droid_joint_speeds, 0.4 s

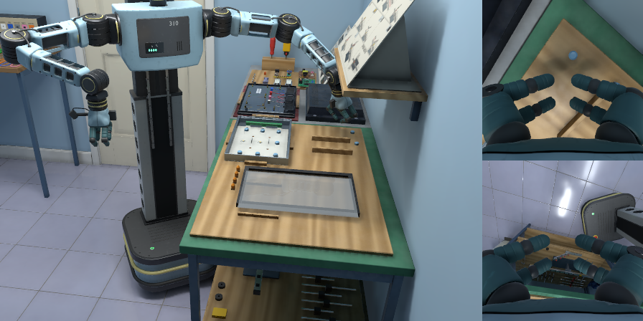R joints 84 76 -101 125 -102 77 65, 372 -289 111, -1 -1 -100, -97 26 0, 28, tips 19 -22 109, 19 22 109, -19 23 109, -19 -23 109. L joints 75 79 -99 70 -105 70 5, 395 648 72, -10 32 -94, 99 14 -6, 19, tips 19 18 109, 19 -17 109, -19 -17 109, -19 17 109. Torso joints 735. Base. Camera 1775 -388 777, -81 35 -47, 38 92 2

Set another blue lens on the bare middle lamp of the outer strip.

[0.00, 0.01, 0.00, 0.01, 0.00, 0.00, 0.00, 0.74, 0.000, 0.000, 0.000, 0.000, 0.000, 0.000, 0.000, 0.000, 0.000, 0.000, 0.000, 0.000, -0.23, -0.40, -0.06, -0.88, 0.25, -0.32, -0.21, 0.83, 0.000, 0.000, 0.000, 0.000, 0.000, 0.000, 0.000, 0.000, 0.000, 0.000, 0.000, 0.000, 0.000, 0.000, 0.000, 0.000]
